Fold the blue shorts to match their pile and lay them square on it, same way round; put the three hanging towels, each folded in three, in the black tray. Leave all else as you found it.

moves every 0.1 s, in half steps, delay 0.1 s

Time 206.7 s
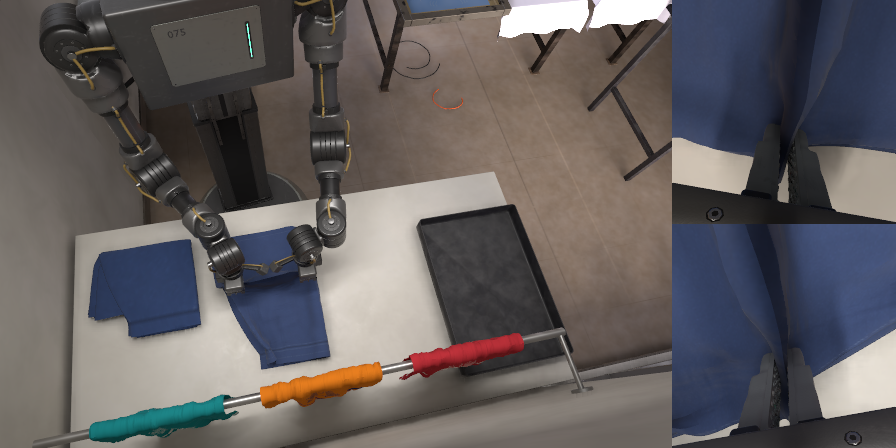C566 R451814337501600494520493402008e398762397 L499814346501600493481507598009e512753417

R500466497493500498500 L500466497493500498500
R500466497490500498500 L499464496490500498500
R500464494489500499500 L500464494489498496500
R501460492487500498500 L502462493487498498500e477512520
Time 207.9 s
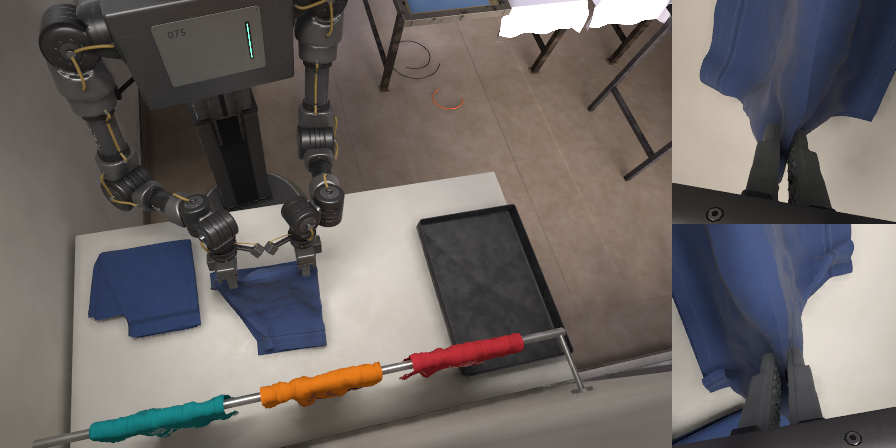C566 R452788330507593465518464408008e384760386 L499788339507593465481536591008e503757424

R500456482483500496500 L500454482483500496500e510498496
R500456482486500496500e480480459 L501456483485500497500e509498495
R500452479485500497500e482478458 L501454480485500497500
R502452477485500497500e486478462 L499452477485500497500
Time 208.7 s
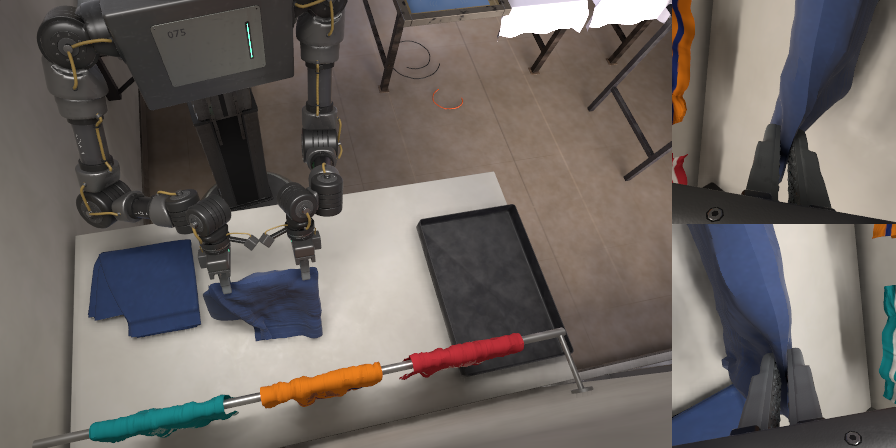C566 R452769321511583446516445418008e376752370 L499769330511583446483555582008e506755420

R499450474486500499500 L499450474486500496500
R499454474487500498500 L499454477487500498500
R499456477487500498500 L500458479487500498500
R499462480489500496500 L499462480489500499500
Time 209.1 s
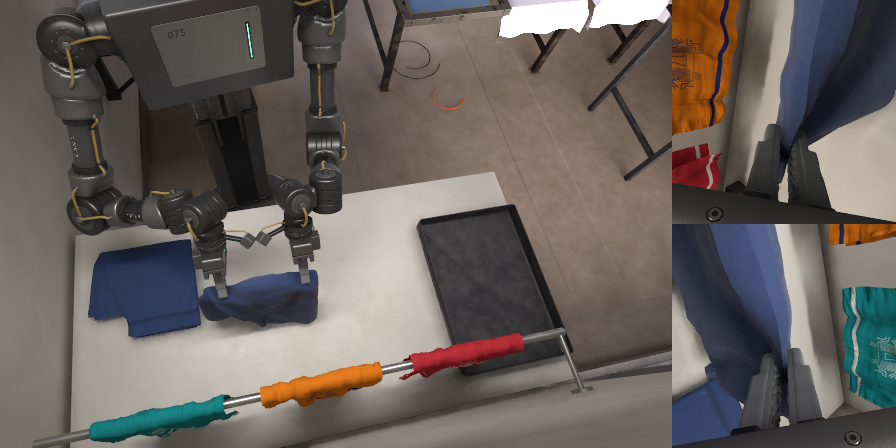C566 R451759315512578438516437424008e375747363 L499759325513578438485563576008e509752416

R498468483490500498500 L498466483490500498500
R498474486493500498500 L497472487492500499500
R499480490494500500500 L501480492
R499488496 L500490497497502500500
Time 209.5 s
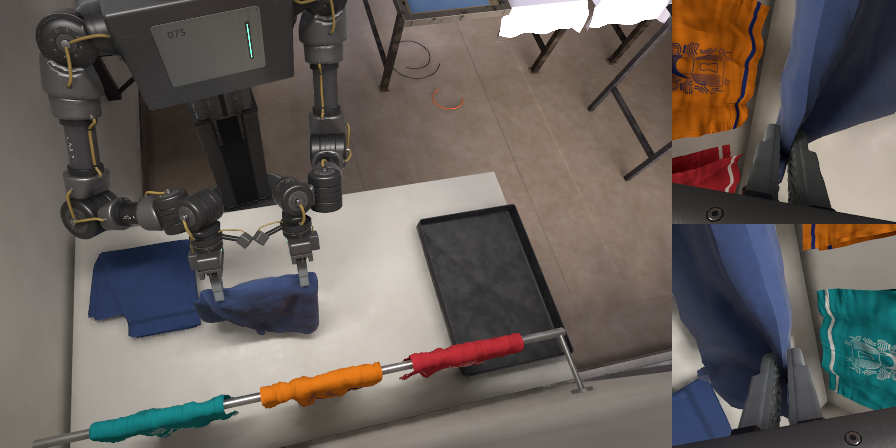C566 R451752312513574434514433428008e374744359 L499752321513574434485568572008e512750412

R500496500497500500500
hold
hold
R500498500
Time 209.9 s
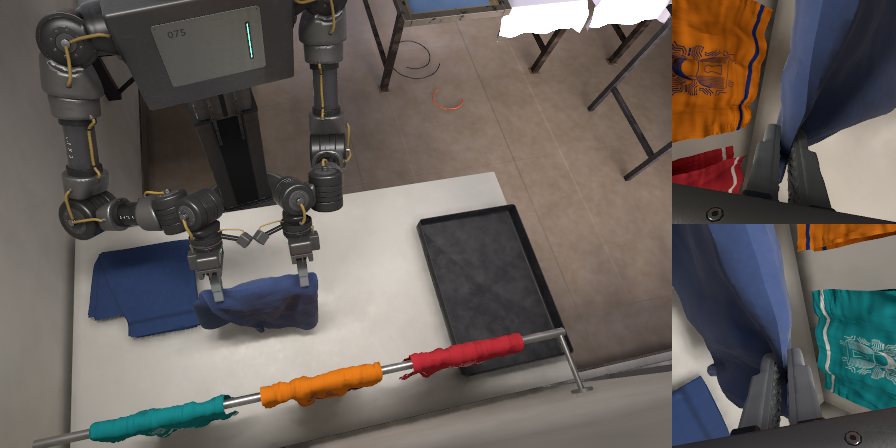C566 R451752312513573433514432428008e374743358 L499752321513573433486568572008e512749412

hold
hold
hold
L500498500
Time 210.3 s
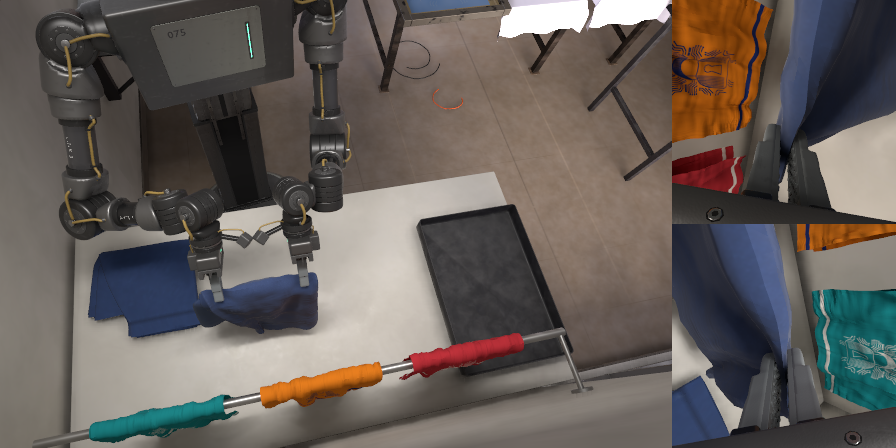C566 R451751311513573433515432428008e374743358 L499752321513573433486568572008e512749412

hold
hold
hold
hold
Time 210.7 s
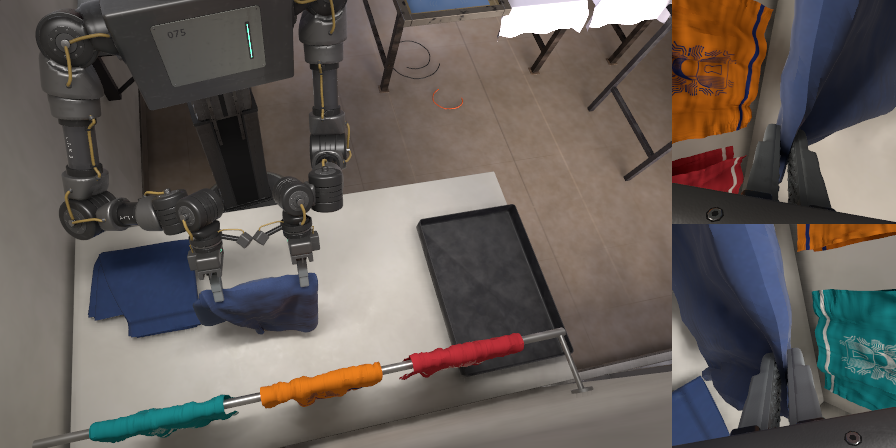C566 R451752311513573433515432428008e374743358 L499752321513573433486568572008e512749412

hold
hold
hold
hold
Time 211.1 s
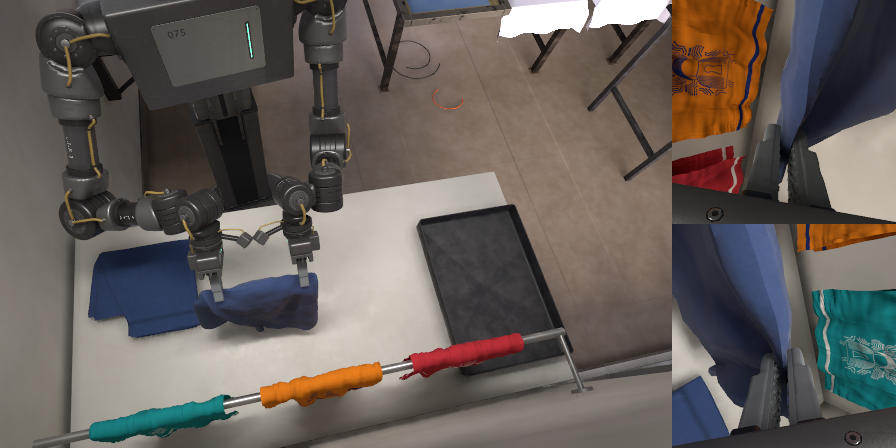C566 R451752312513573433515432428008e374743358 L499752321513573433486568572008e512749412

hold
hold
hold
hold
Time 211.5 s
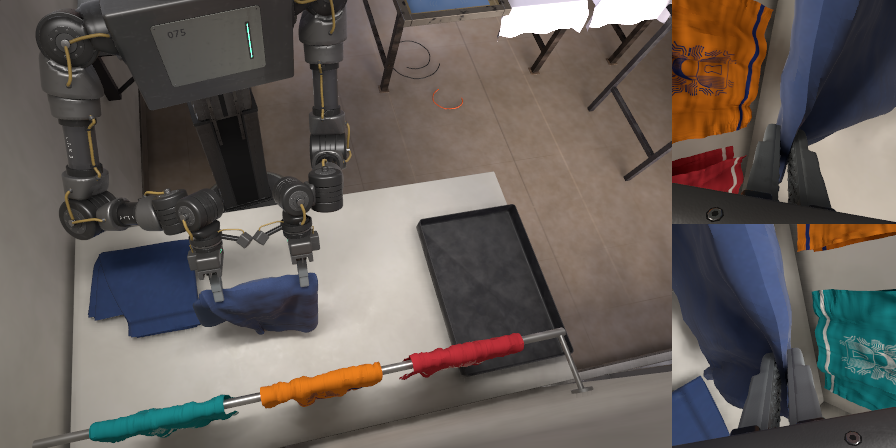C566 R451752312513573433515432428008e374743358 L499752321513573433486568572008e512749412

hold
hold
hold
hold
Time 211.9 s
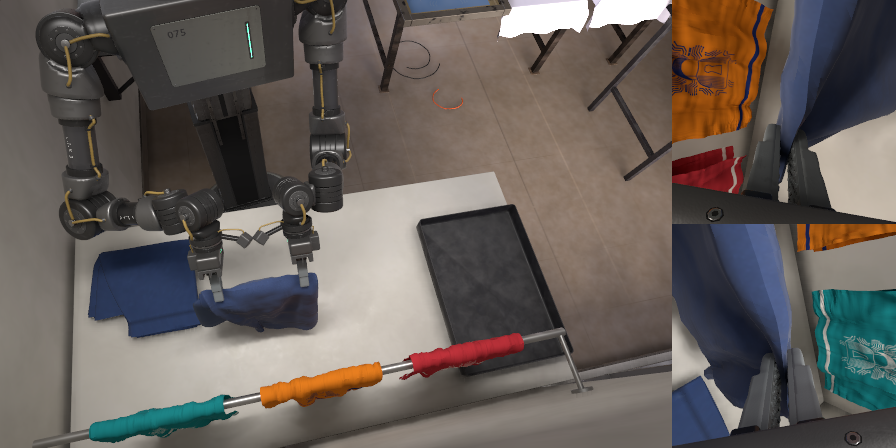C566 R451752311513573433515432428008e374743358 L499752321513573433486568572008e512749412

hold
hold
hold
hold
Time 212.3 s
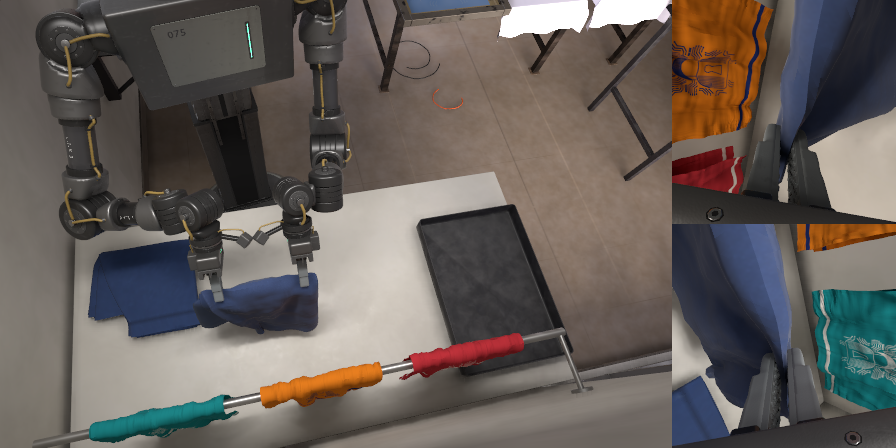C566 R451752311513573433515432428008e374743358 L499752321513573433486568572008e512749412

hold
hold
hold
hold
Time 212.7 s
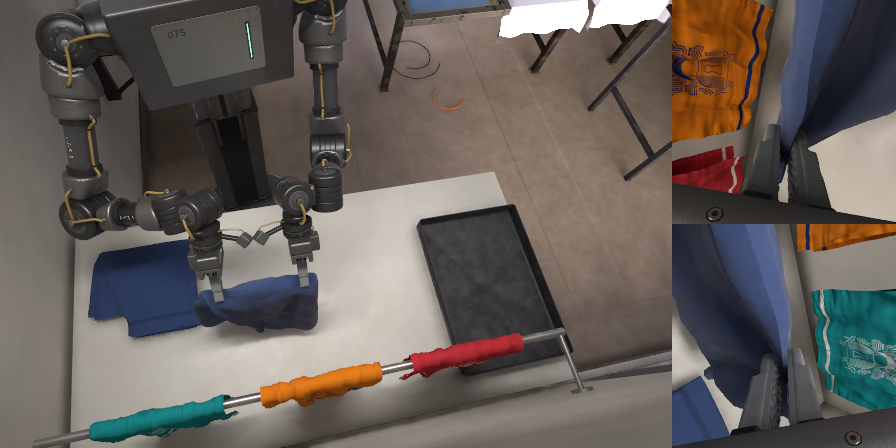C566 R451752311513573433515432428008e374743358 L499752321513573433486568572008e512749412

hold
hold
B500500496
B500500483
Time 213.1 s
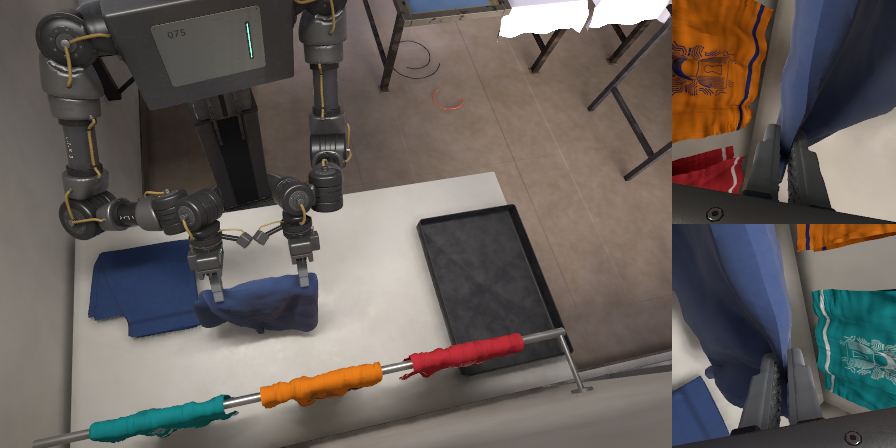C566 R451752311513573433515432428008e374743358 L499752321513573433486568572008e512749412

B500500465
R494500500 L494498500 B500500450
R492500500 B500500442
B500500442
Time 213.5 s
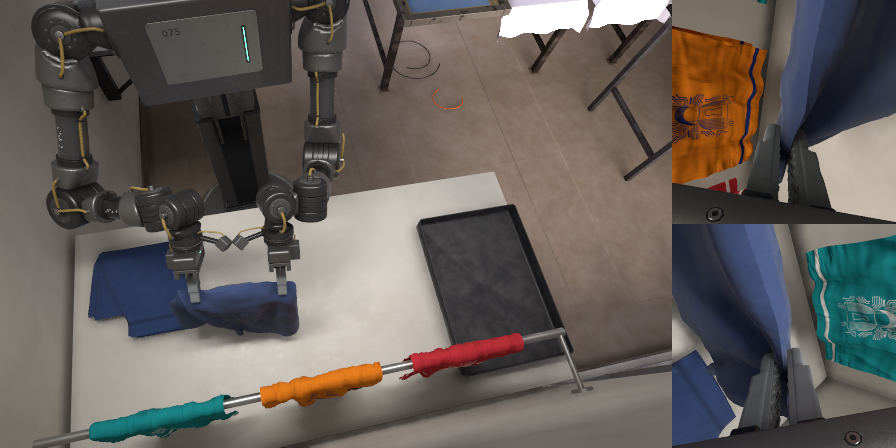C566 R434752311505573432507432427008e365743365 L483752315505573432494568573008e508749405

L499498502498500499500 B500500451
L503498503 B500500468
B500500486
R507498500 L509498501
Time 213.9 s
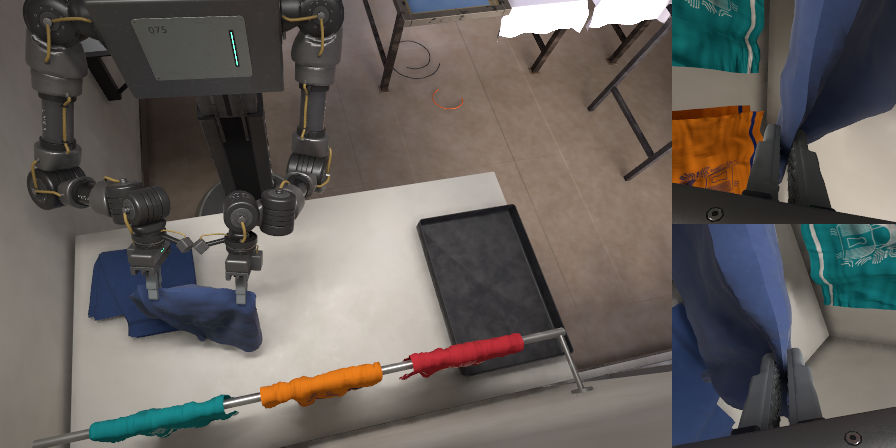C566 R414752312497573432497432427008e352743376 L463752310497573432504568573008e500749395

hold
hold
hold
hold
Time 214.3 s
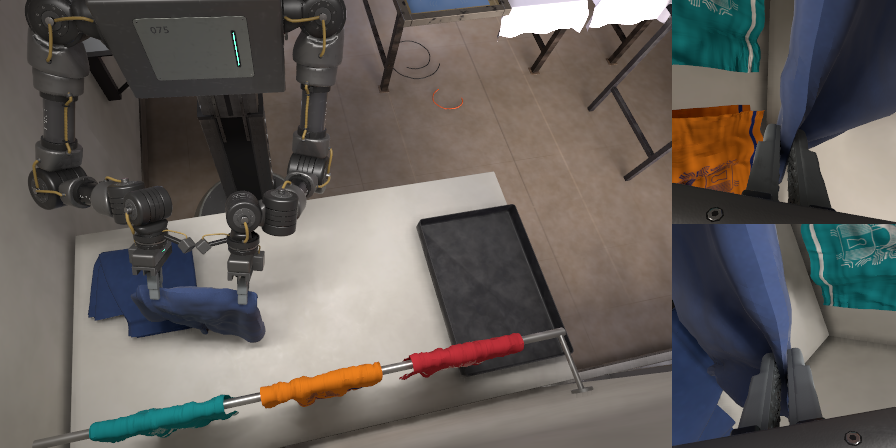C566 R416752312497573432497432427008e351743376 L464752310497573432503568573008e499749395

hold
hold
hold
R492500497499500502500 L491500499499498502500
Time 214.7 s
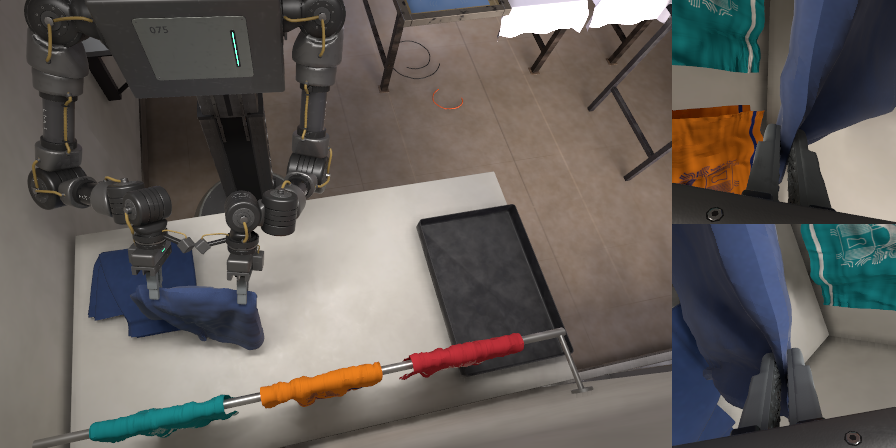C566 R416752312497573432497432427008e352743376 L464752310497573432503568573008e499749395

R481500492499498502500 L482498497
R472498487499496504500 L475498494499496504500
R468498487499496504500 L467498494500496507500
R466498483498494506500 L463500493498496506500
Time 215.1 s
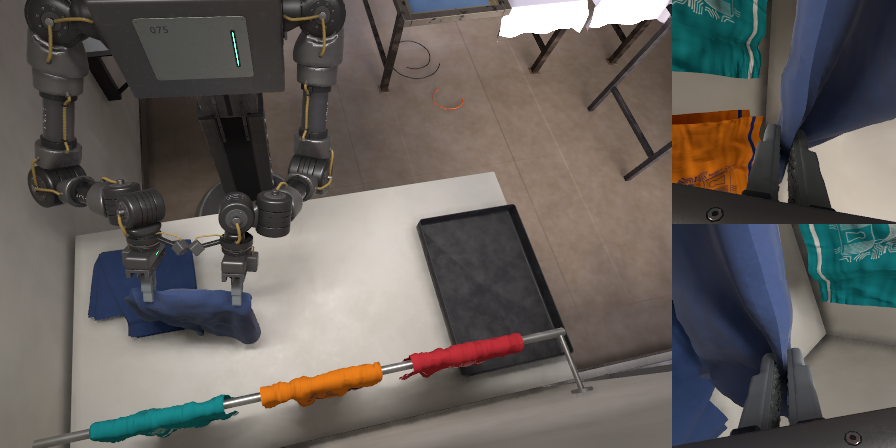C566 R412752310497573432501432427008e350744378 L460752309497573432500568573008e501748393

R462500481498494506500 L461498492498494506500
R458498480499494509500 L459498493500494507500
R456498479499494509500 L454498492499494509500
R453498476499494509500 L451498490499492509500
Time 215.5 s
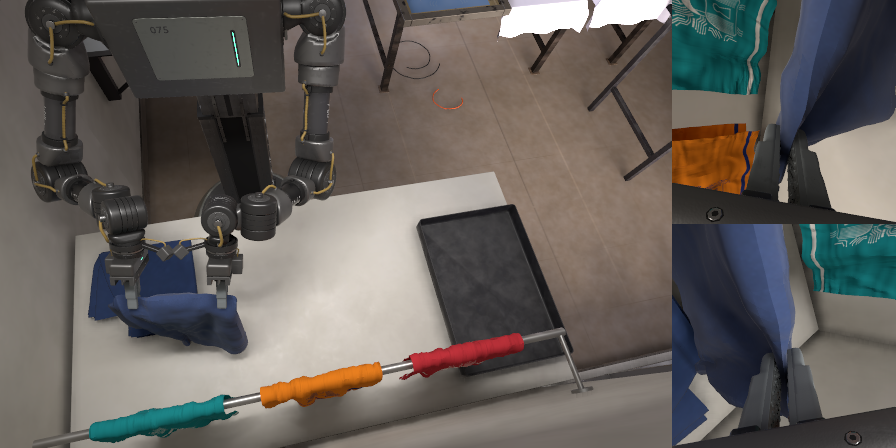C566 R403752306496572431508432427008e349747383 L452752307496573431493568573008e502744388

R451498475499492509500 L451498490499492509500
R451498475497492508500 L451498490499492509500
R450498477497494508500 L453498491499492509500
R452498478499494509500 L451498490499494509500
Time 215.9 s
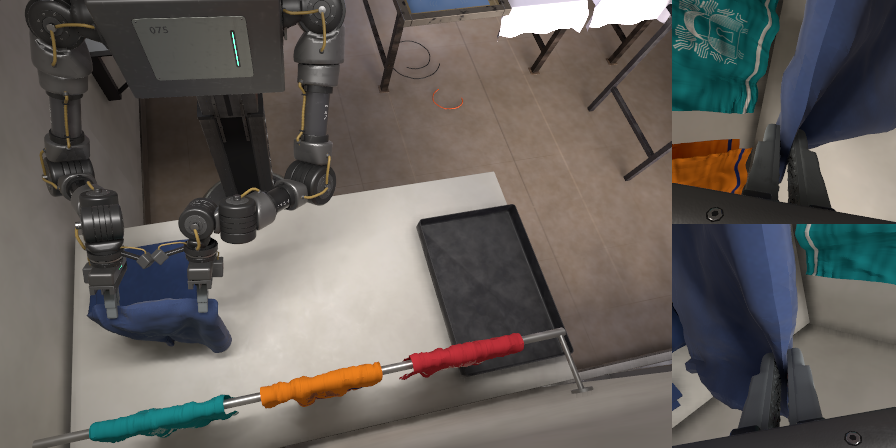C566 R393752301496572431515432428008e351751388 L441752305497572431485568571008e501738381

R453498476497492510500 L451498490497494510500
R455498478499492509500 L454498492497492510500
R456498479499494509500 L457498491499492509500
R460498481497494508500 L459496493500494507500
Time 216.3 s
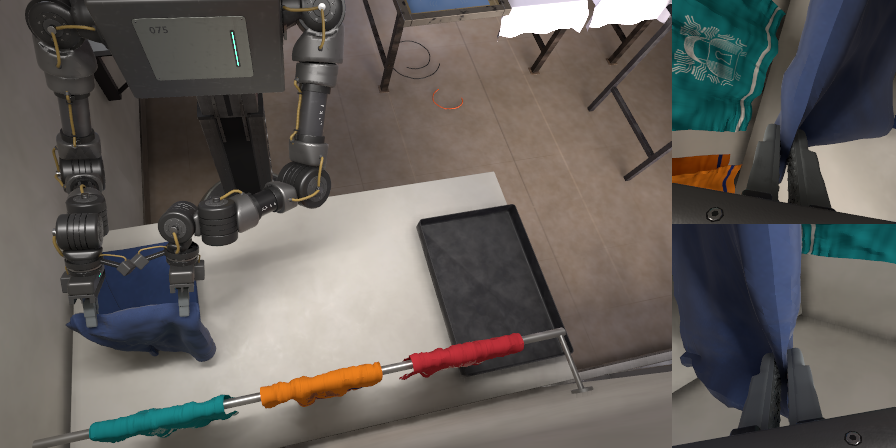C566 R383752296496572430523433430008e356754392 L431752303496571430477568570008e497732376

R462498481497494508500 L463496493500496507500
R467498484498496506500 L467498494500496507500
R472498487498496506500 L473498496498496506500
R480500491 L481498496499496504500
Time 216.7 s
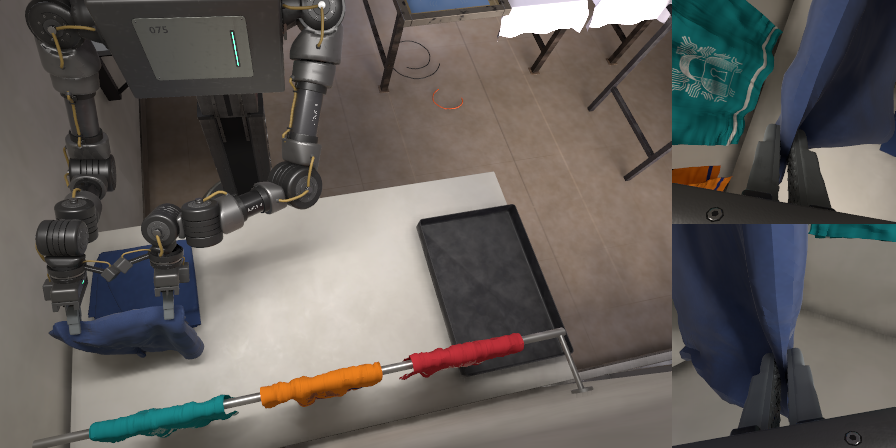C566 R376751292495571429529433431008e362756393 L423752301495571430471566569008e492728374

R485500494499498504500 L487498498499496504500
R492498497 L493498500
hold
L499498502
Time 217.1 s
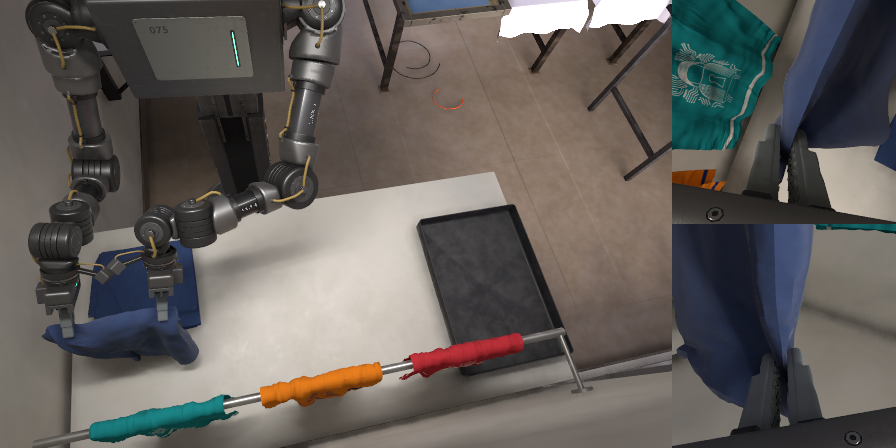C566 R373752291495571429531434432008e364756393 L421752300495571430468566568008e490726373

hold
hold
hold
R499498502
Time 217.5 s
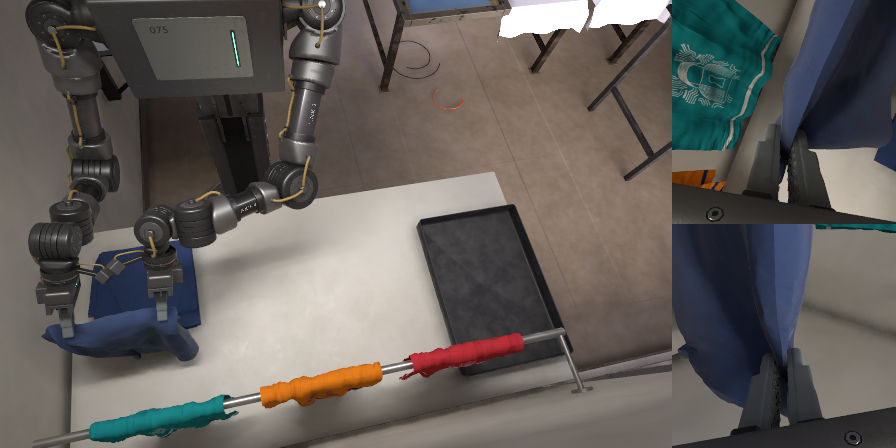C566 R373752291495570429531434432008e364756393 L421752300495571430469566568008e489726373

R499496502
hold
hold
hold
L502498501
